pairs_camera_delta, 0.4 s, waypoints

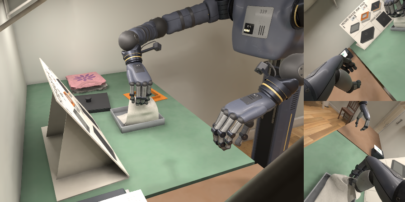R -25 2 922, 2 92 40, 37 36 -86, 0, tips 16 30 124, 21 44 123, 4 43 124, -13 47 121, -28 49 109. L 190 97 647, -15 92 36, 97 6 23, 35, tips 15 -22 124, 21 -72 126, 4 -72 125, -13 -73 122, -28 -74 109. Camera 483, -2 -92 -40

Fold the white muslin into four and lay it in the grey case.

R: position x=-4 y=-1 z=+8 thumb thumb_x=+1 thumb_y=+15 thumb_z=-4 index index_x=-2 index_y=-8 index_z=-4 middle middle_x=+1 middle_y=-1 middle_z=-1 ring ring_x=+0 ring_y=+0 ring_z=+0 little little_x=+0 little_y=+1 little_z=+0 | L: position x=+0 y=+0 z=+0 grip=-1 thumb thumb_x=+0 thumb_y=+0 thumb_z=+0 index index_x=+0 index_y=+0 index_z=+0 little little_x=+0 little_y=+0 little_z=+0
